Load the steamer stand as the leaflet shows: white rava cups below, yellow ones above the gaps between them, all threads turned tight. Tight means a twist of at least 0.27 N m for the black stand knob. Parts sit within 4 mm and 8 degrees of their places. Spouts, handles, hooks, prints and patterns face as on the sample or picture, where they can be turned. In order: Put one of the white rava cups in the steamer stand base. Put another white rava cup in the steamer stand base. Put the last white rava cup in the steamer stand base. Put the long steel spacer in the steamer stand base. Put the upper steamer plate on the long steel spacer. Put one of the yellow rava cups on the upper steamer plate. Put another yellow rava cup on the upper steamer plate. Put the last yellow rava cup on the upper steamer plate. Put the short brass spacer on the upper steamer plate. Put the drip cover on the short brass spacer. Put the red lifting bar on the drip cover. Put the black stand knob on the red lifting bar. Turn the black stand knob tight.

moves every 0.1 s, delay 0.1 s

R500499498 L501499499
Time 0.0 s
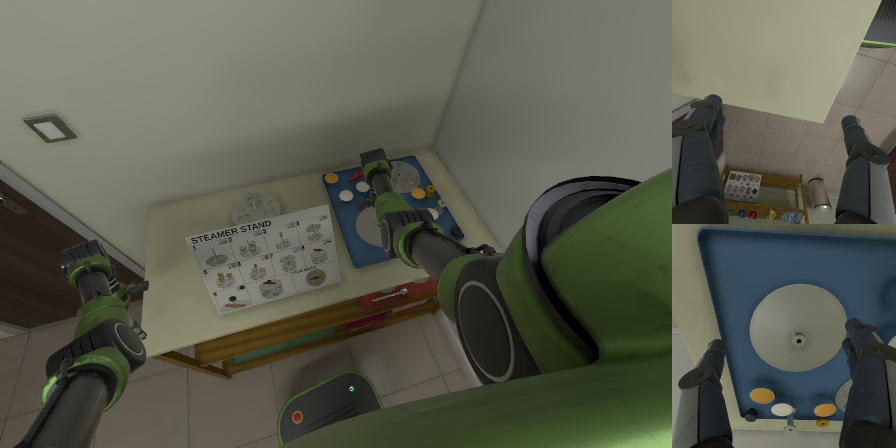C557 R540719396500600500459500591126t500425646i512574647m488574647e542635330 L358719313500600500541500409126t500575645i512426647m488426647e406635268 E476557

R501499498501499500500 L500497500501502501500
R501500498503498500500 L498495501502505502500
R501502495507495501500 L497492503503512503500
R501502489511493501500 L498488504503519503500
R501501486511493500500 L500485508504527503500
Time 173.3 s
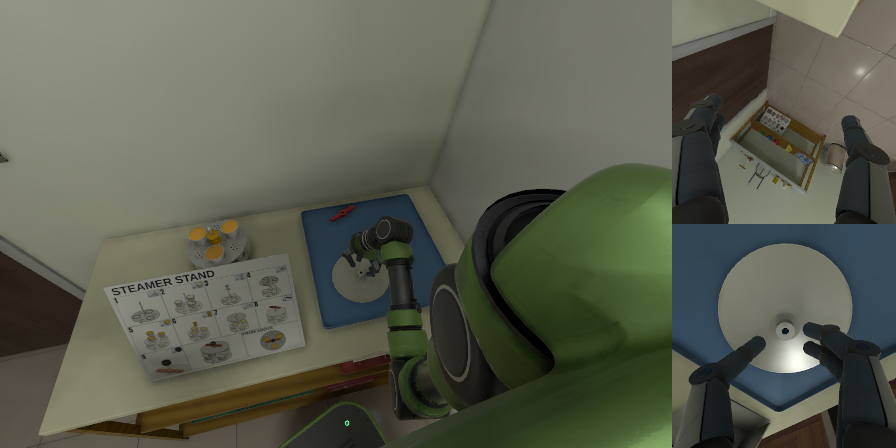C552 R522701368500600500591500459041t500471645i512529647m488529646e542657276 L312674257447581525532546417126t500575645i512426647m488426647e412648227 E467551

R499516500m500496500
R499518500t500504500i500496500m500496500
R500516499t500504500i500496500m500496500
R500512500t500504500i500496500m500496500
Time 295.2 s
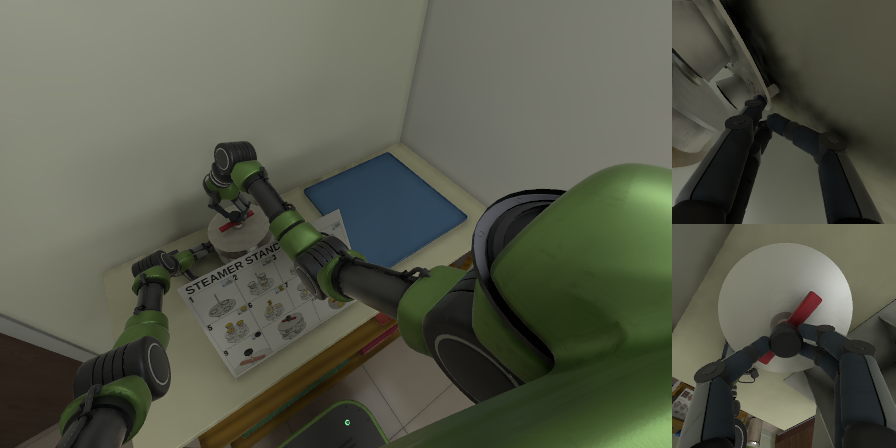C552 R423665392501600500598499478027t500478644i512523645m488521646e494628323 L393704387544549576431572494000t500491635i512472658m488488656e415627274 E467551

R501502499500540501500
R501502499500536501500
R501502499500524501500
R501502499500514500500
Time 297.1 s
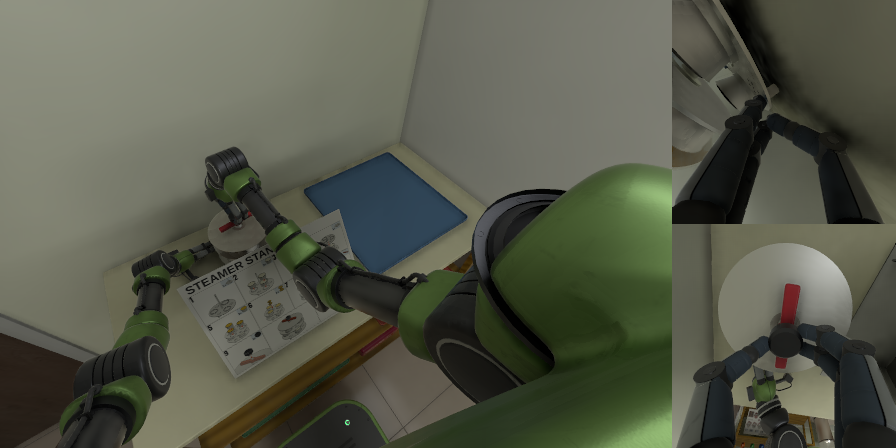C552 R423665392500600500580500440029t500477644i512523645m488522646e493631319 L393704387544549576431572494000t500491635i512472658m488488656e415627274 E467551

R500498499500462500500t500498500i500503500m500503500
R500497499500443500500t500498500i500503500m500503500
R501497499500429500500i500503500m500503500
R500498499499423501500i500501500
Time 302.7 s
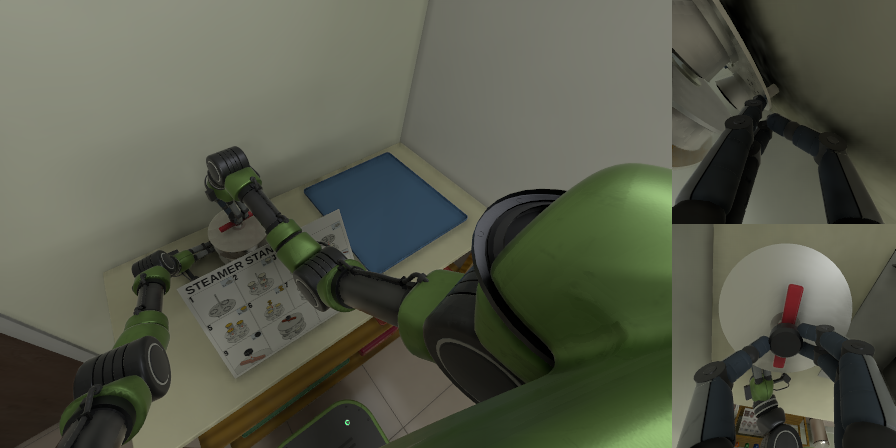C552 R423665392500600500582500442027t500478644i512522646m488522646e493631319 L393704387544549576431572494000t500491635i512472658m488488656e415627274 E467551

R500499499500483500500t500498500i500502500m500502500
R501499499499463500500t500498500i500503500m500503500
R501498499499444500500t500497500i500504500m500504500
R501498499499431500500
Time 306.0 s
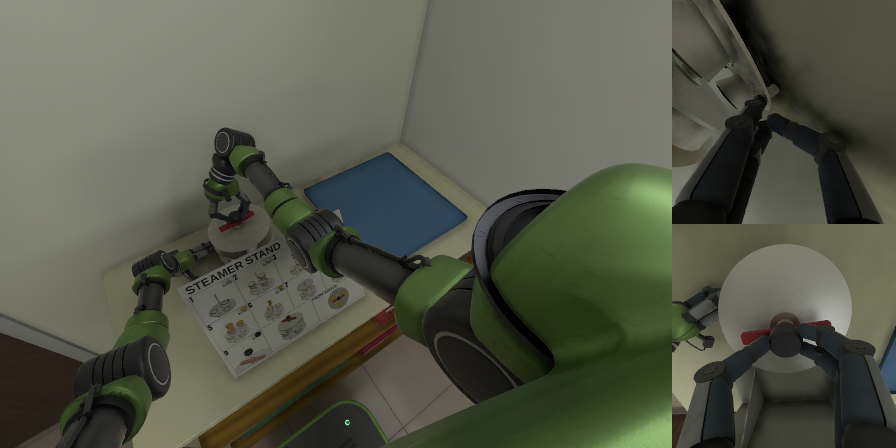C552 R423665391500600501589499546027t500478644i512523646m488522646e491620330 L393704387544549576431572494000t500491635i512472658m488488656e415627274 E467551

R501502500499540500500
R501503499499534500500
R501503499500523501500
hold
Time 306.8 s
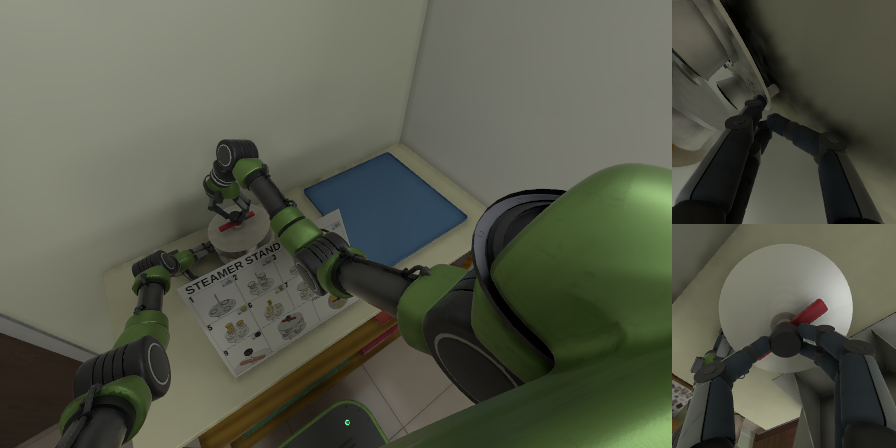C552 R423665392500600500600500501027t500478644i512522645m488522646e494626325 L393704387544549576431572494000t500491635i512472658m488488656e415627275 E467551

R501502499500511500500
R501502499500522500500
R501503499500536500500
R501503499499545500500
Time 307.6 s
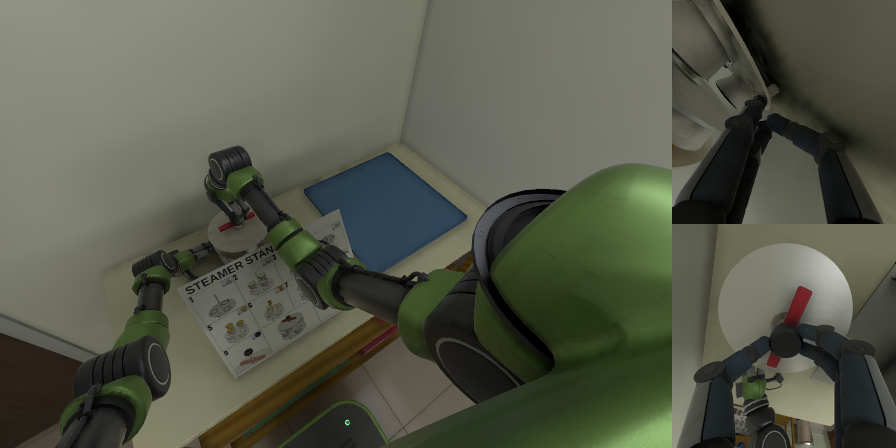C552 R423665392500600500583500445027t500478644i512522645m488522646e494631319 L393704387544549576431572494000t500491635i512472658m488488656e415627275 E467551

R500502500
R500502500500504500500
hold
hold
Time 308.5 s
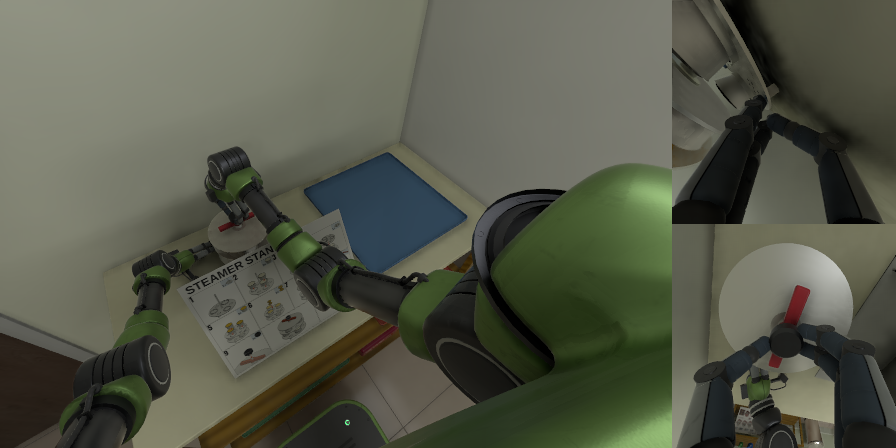C552 R423665392500600500585500447027t500478644i512523645m488522646e494631320 L393704387543549576431572494000t500491635i512472658m488488656e415627275 E467551

hold
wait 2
R501501500500501500500t500516494i500486496m500486495
Rt500499500i500499500m500499500
R500500500500496500500t500499500i500501500m500501500
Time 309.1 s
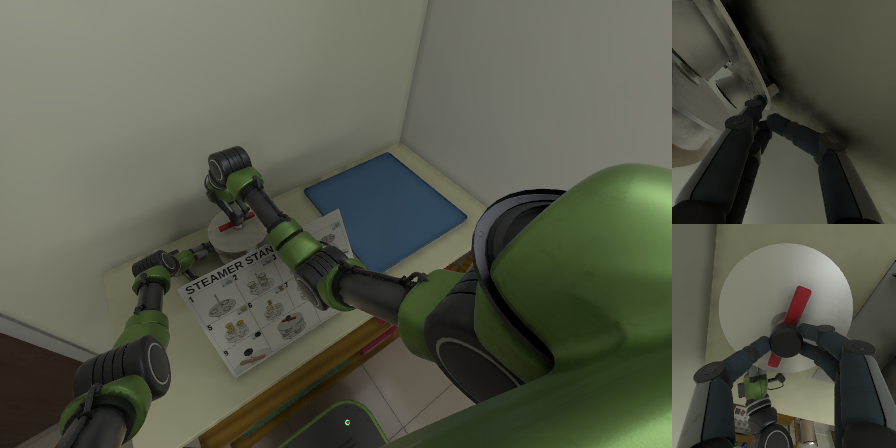C552 R423665392500600500586500449029t500477644i512523646m488522646e494631320 L393704387543549576431572494000t500491635i512472658m488488656e415627275 E467551

R500499500500487500500t500498500i500502500m500502500
R500498500500471500500t500497500i500503500m500503500
R501497500500457500500i500503500m500503500
R501497499500447500500m500503500
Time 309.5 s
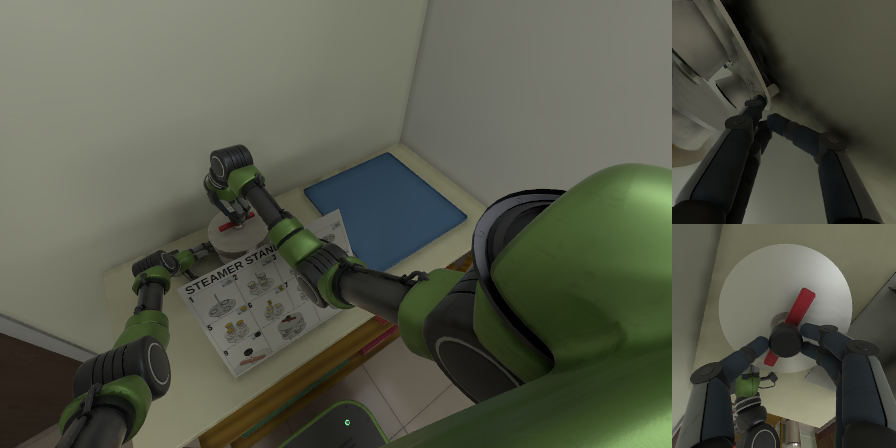C552 R423665392501600500595499470035t500474644i512527646m488526646e494629322 L393704387544549576431572494000t500491635i512472658m488488656e415627275 E467551

R500498499500442500500i500501500
R500498499499440501500t500498501i500501500m500502500
R500498499499440501500
R500498499499446501500t500498501
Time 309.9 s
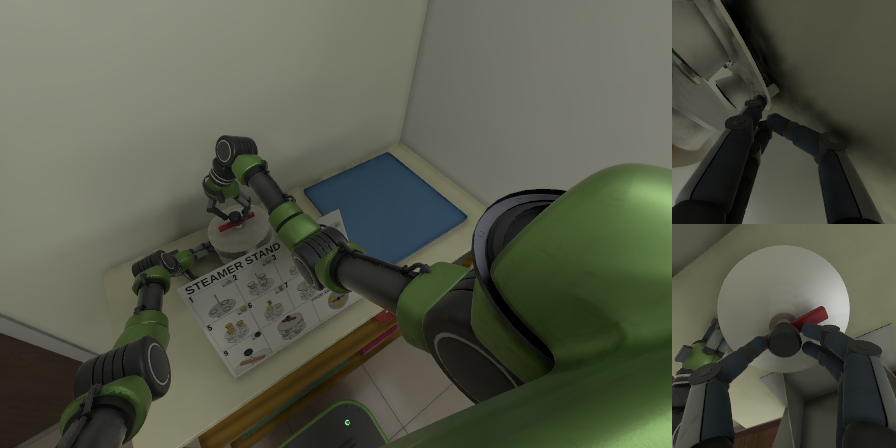C552 R423665391501600501597499524039t500472644i512528646m488528646e493624327 L393704387544549576431572494000t500491635i512472658m488488656e415627274 E467551

R500498498499455501500m500501500
R500499498499470501500t500499500i500501500
Rt500499500
hold
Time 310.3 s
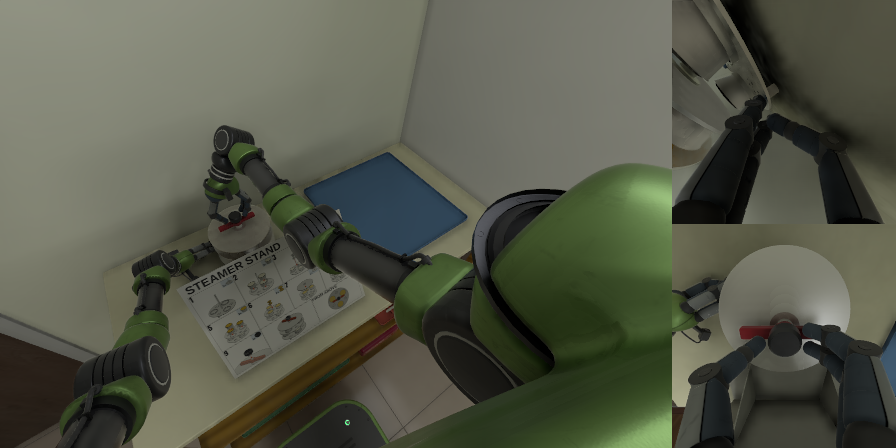C552 R423664391500600500575500566041t500470645i512529646m488529646e489613334 L393704387544549576431572494000t500491635i512472658m488488656e415628274 E467551

Ri500501500
hold
Ri500500501
Rt500503500i500497500m500496500
R501499499501501500500t500504500i500496500m500495500
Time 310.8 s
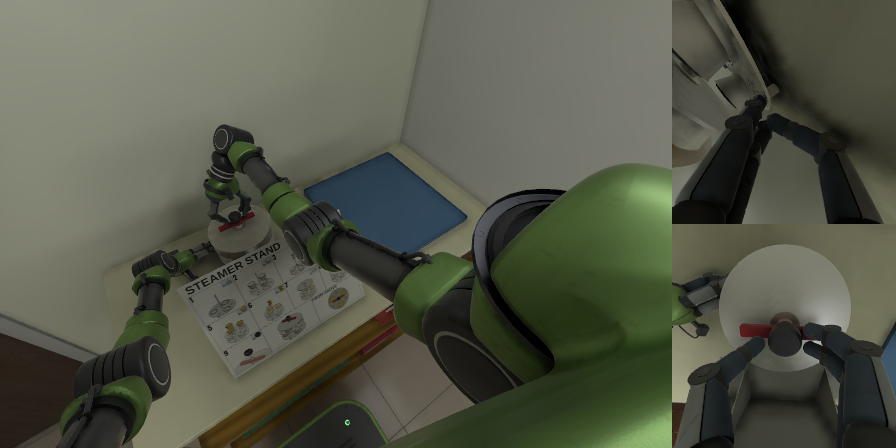C552 R423664391500600500574500567042t500470645i512529646m488529646e489613334 L393704387544549576431572494000t500491635i512472658m488488656e415628274 E467551

R501499498i500496500
R501500498500502500500t500504500i500496500m500495500
R501500498500502500500t500504500i500496500m500496500
R501500499500503500500t500501500i500496500m500499500
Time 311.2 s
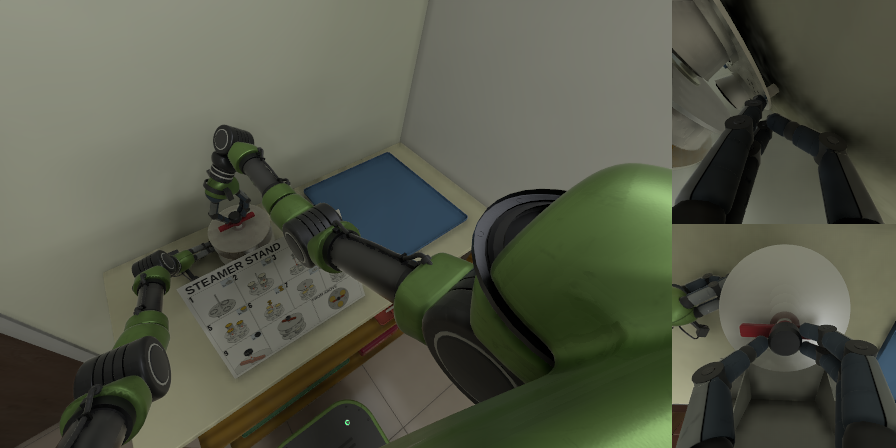C552 R423664391500600500575500566032t500475645i512525646m488524647e489614334 L393704387544549576431572494000t500491635i512472658m488488656e415628274 E467551

Rt500505499i500496499m500495499
R500501499500502500500t500519493i500486496m500485495
R500502499500502500500t500531485i500477491m500475490
R500503499500503500500t500533483i500474490m500474489
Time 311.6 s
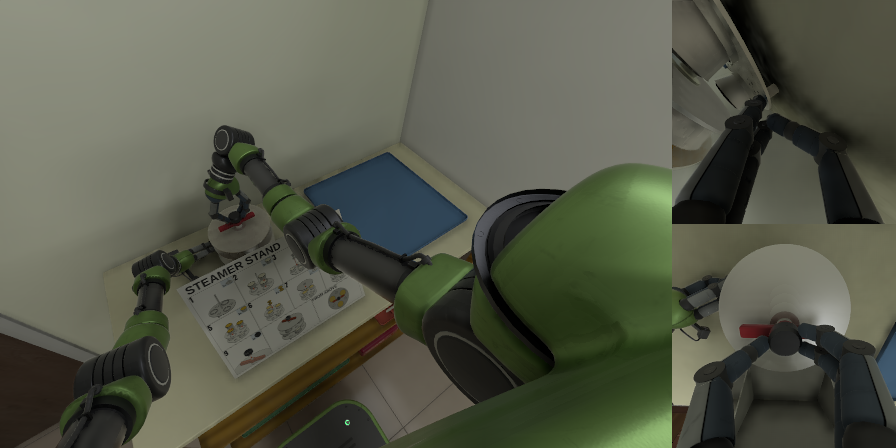C552 R423665391500600500576500565028t500477644i512523646m488522646e489614333 L393704387544549576431572494000t500491635i512472658m488488656e415628274 E467551

R501503499500505500500i500473489m500473489
R501502499500510500500t500531485m500472489
R501502499500518500500
R501503500500529500500
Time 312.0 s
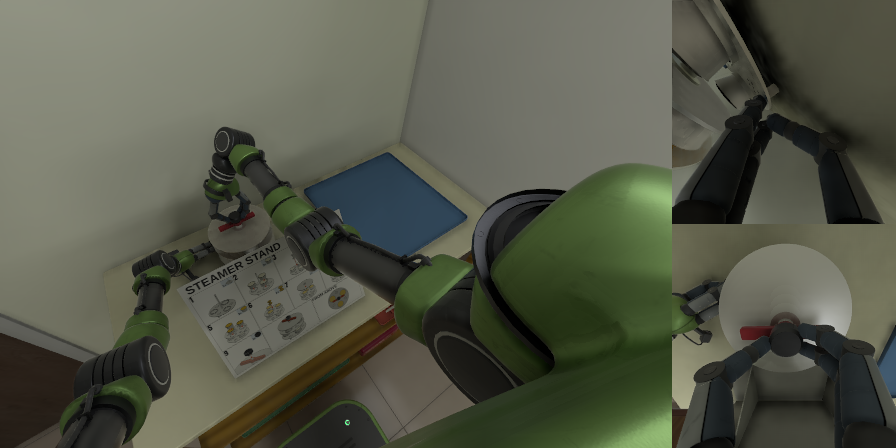C552 R423665391500600500582500558027t500478644i512523646m488522646e490616332 L393704387544549576431572494000t500491635i512472658m488488656e415628274 E467551

R501503500500539500500
R501503500500541500500
R501503500500538501500
R501503500500527501500
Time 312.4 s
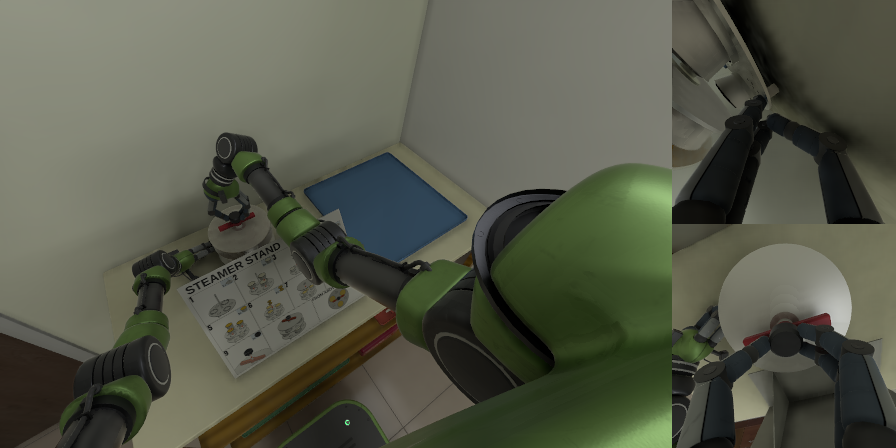C552 R423665391501600500597499523027t500478644i512522646m488522646e493623328 L393704387543549576431572494000t500491635i512472658m488488656e415627275 E467551

hold
hold
hold
hold
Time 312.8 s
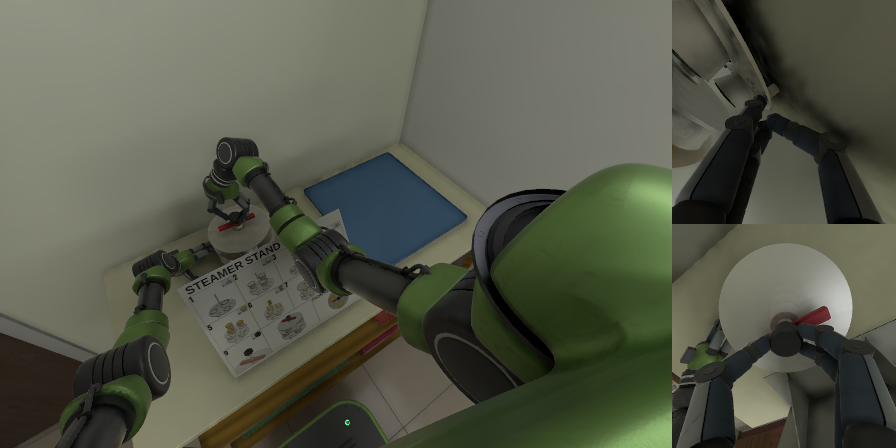C552 R423665391500600500599500512027t500478644i512522646m488523646e493625326 L393704387543549576431572494000t500491635i512472658m488488656e415627275 E467551

hold
R501502501500495500500
R501501501500489500500
R501500501500489500500
hold
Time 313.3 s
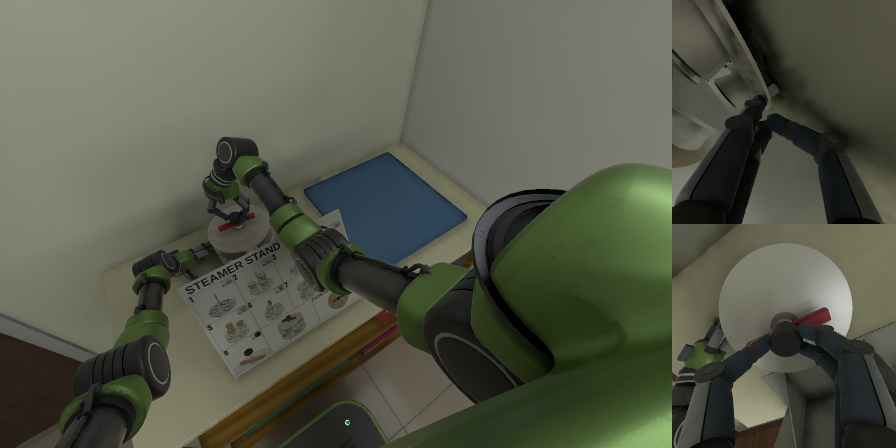C552 R423665391500600500598500518027t500478644i512522646m488522646e493625327 L393703387543549576431572494000t500491635i512472658m488488656e415627275 E467551

R501500501500498500500
hold
hold
hold
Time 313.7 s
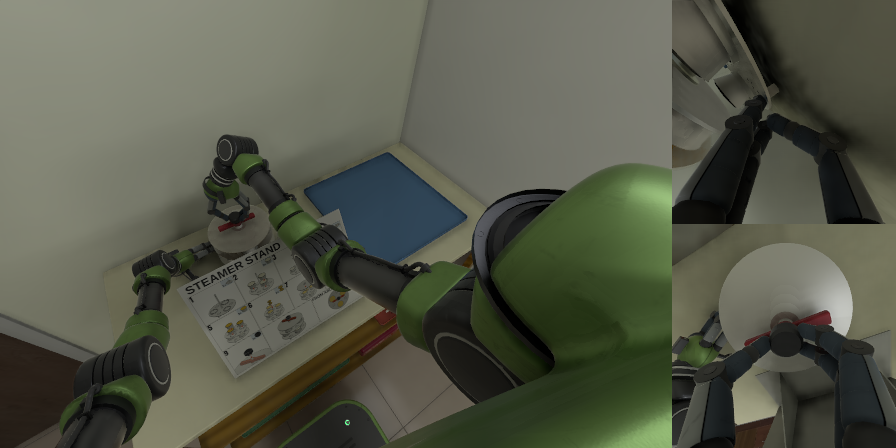C552 R423665391500600500597500524027t500478644i512522646m488522646e493623328 L393703387543549576431572494000t500491635i512472658m488488656e415627275 E467551

R501500501500500500500t500516494i500486495m500485495
R501499501500499500500t500501500i500499500m500499500
R501494500t500499500i500501500m500501500
R501486498t500498500i500502500m500502500 L502504496
R501474497t500497500i500503500m500503500 L504500496
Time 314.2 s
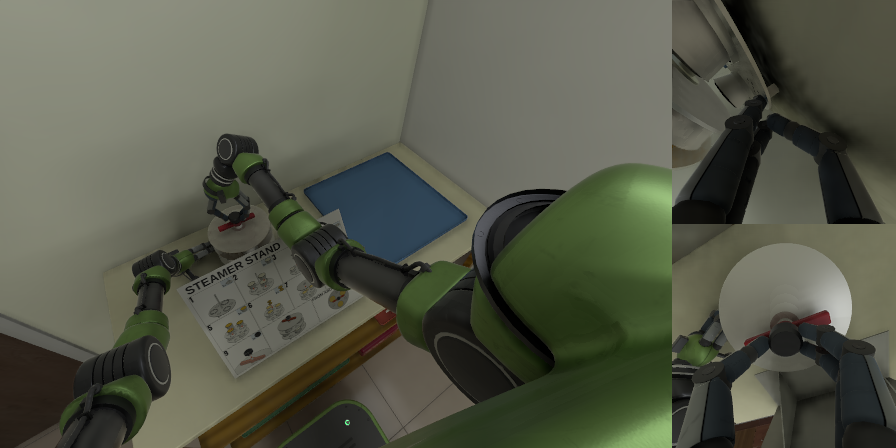C552 R423664391500600499597500525032t500475644i512525647m488524646e493623328 L393704387543549576431572494000t500491635i512472658m488488656e415627274 E467551

R502463494t500492500i500508500m500509500 L506495496
R505458487t500483501i500516500m500516500 L508488496
R508456481t500479501i500521500m500521500 L507483495
R511457475i500516500 L496479489
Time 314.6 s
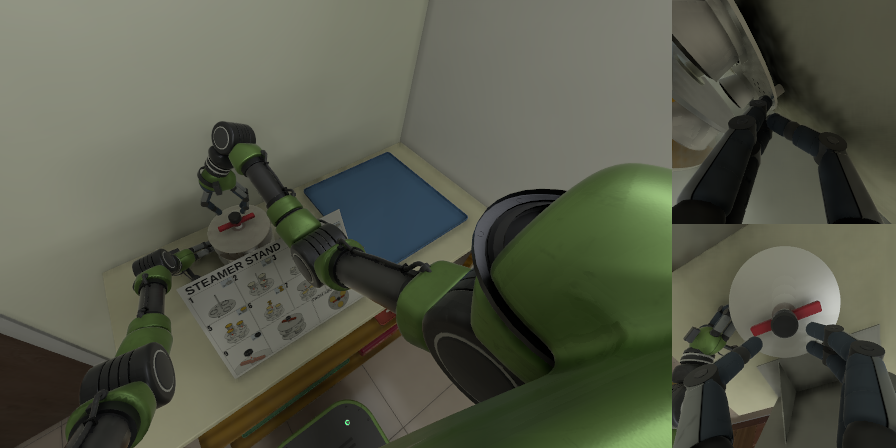C552 R424652388500600500597500525062t500460645i512539647m488539647e493623327 L395701386543550575430572493000t500491635i512483657m488488656e417631271 E467551

R513459472m500509500 L484476482
R515462471 L474475478
R515466472t500498500 L470475476
R514474477 L468475476
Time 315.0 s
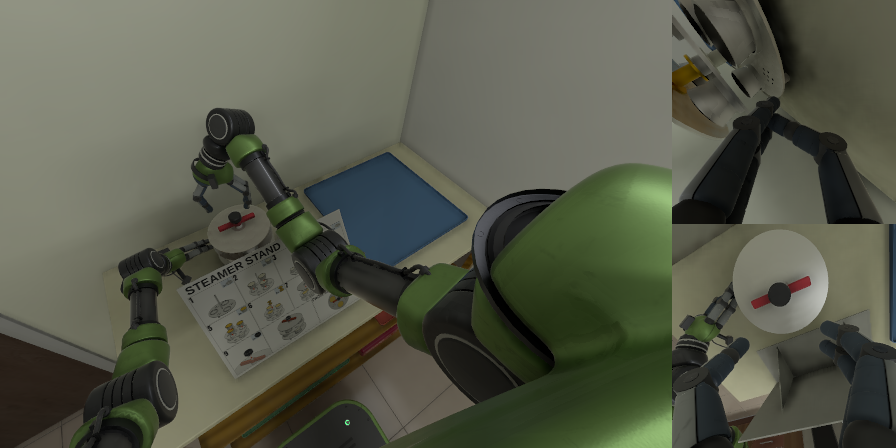C552 R428640379500600500597500525079t500452645i512548647m488548647e493626325 L389694381543550575430571493000t500491635i512487656m488488656e417636264 E467551

R511481483500499499500 L469476477
R507489489 L474479480
R504494494 L481484484
R502498497500500500500 L489490490
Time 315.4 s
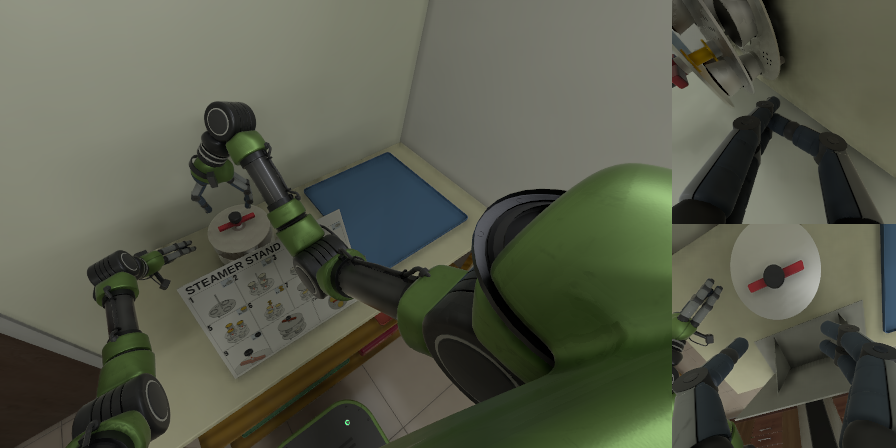C552 R431635375500600500597500525080t500451645i512548647m488548647e494627324 L380687375543550575430571493000t500491635i512487656m488488656e414638261 E467551

hold
hold
L500498499
hold
hold
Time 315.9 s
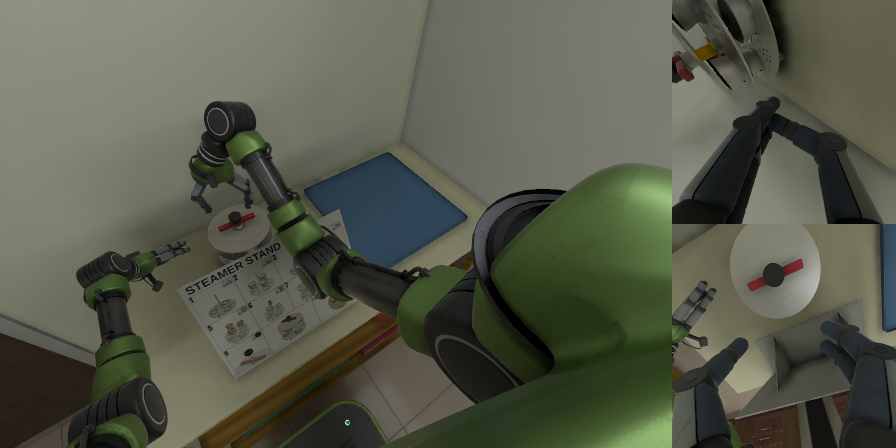C552 R431635375500600500597500525080t500451645i512548647m488548647e494627324 L378686374543550575430571493000t500491635i512487656m488488656e413638260 E467551

hold
R501499499
hold
L502499500
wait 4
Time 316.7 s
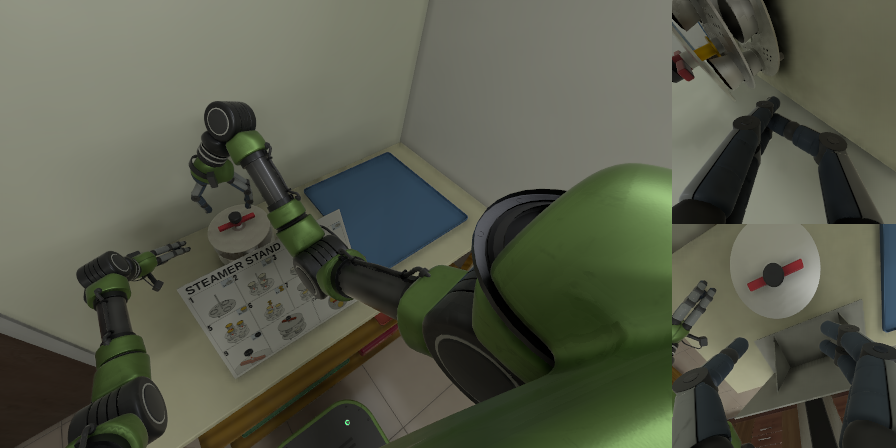C552 R431635375500600500597500525080t500451645i512548647m488548647e494627324 L379686374543550575430571493000t500491635i512487656m488488656e413638260 E467551

hold
hold
hold
hold
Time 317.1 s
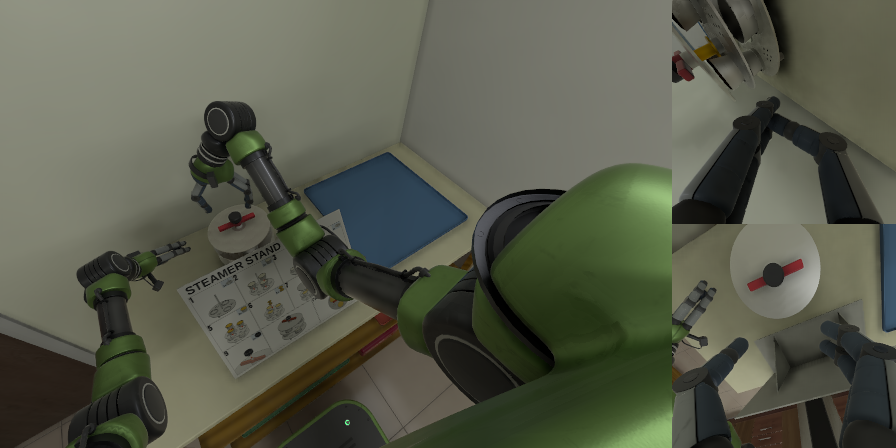C552 R431635375500600500597500525080t500451645i512548647m488548647e494627324 L379686374543550575430571493000t500491635i512487656m488488656e413638260 E467551

hold
hold
hold
hold
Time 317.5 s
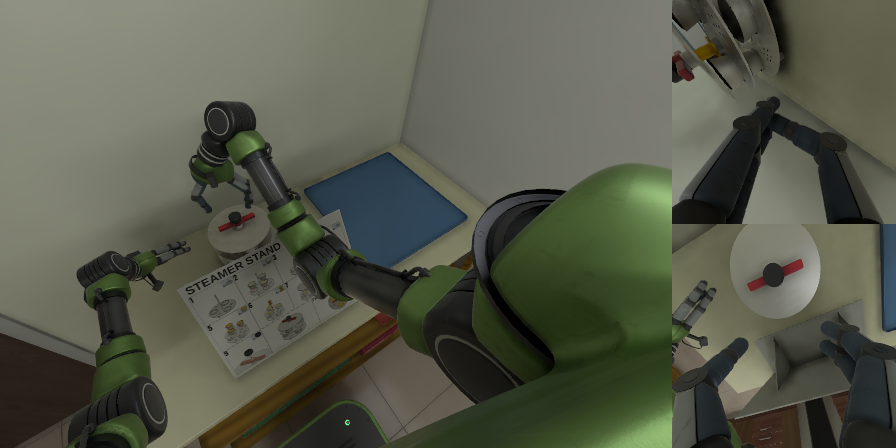C552 R431635375500600500597500525080t500451645i512548647m488548647e494627324 L379686374543550575430571493000t500491635i512487656m488488656e413638260 E467551

done
